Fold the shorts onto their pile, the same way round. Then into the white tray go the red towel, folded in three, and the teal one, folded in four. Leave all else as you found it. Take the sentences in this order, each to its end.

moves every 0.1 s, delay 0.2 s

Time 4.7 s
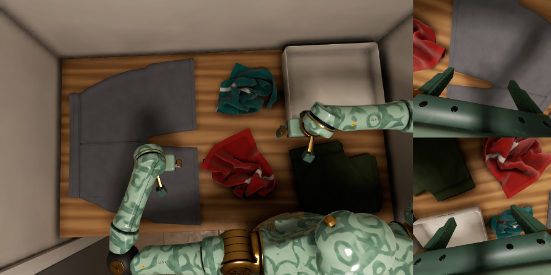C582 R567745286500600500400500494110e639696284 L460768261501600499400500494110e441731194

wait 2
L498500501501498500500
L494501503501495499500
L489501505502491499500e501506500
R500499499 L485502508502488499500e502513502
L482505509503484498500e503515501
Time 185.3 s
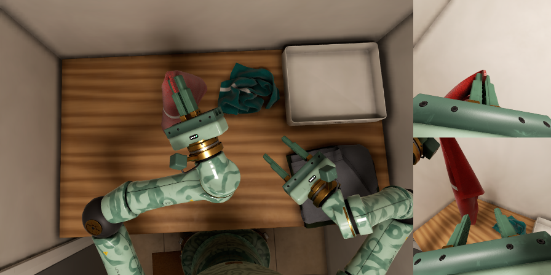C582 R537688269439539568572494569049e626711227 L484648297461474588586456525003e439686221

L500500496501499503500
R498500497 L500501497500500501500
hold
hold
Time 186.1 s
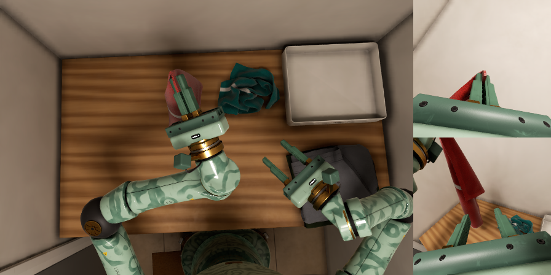C582 R536690267436537568573500569049e626715227 L484648298462469587589461525003e438685221

L499502497
hold
hold
hold
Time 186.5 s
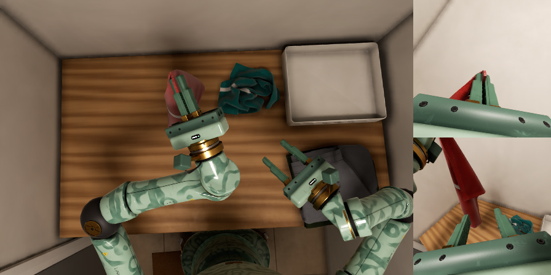C582 R536690267436537568573500569049e626715227 L484648297462469587589461525003e438685221

hold
hold
hold
R499499498
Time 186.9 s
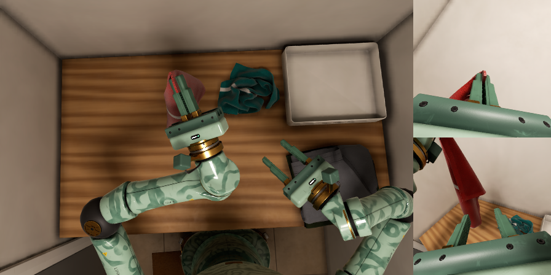C582 R536690267436537568573500568049e626715227 L484648297463469587589461524003e438685221

hold
L500502498
hold
hold
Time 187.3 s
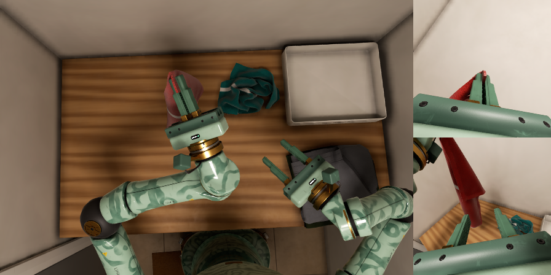C582 R536690267436537568573500569049e626715227 L484648297462469587589461525003e438685221

hold
hold
hold
hold
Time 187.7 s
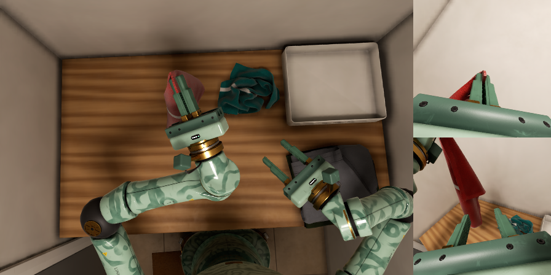C582 R536690267436537568573500568049e626715227 L484648297463469587589461525003e438686221

hold
hold
hold
hold
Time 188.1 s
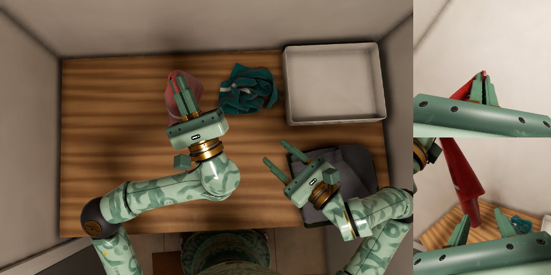C582 R536690267436537568573500569049e626715227 L484648297462469587589461525003e438685221

hold
hold
hold
hold
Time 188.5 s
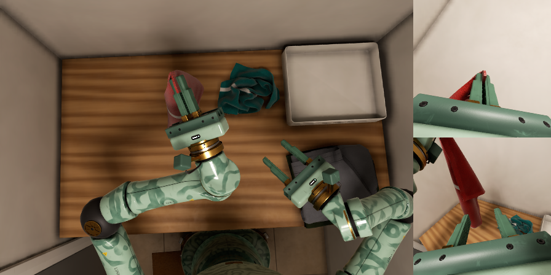C582 R537690267436537568573500568049e626715227 L484648297463469587589461524003e438685221

hold
hold
hold
hold
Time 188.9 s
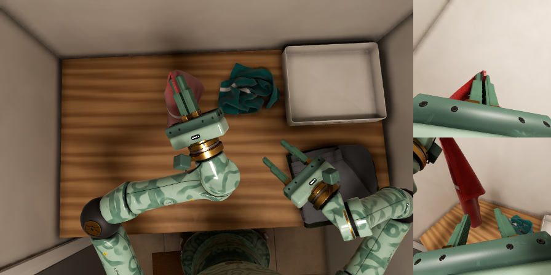C582 R537689267436537568573500568049e626715227 L484647297463469587589461524003e438685221

hold
hold
hold
hold
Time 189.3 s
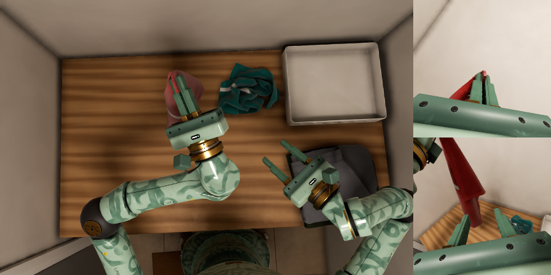C582 R537690267436537568573500568049e626715227 L484648297463469587589461524003e438685221

hold
hold
hold
hold
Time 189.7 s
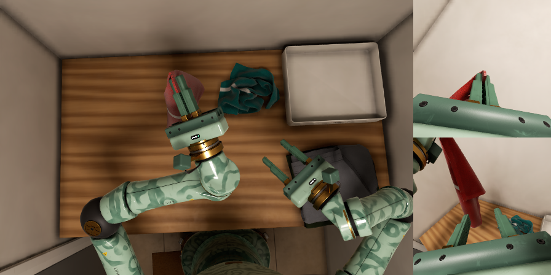C582 R537690267436537568573500568049e626715227 L484648297463469587589461524003e438685221

hold
hold
hold
hold
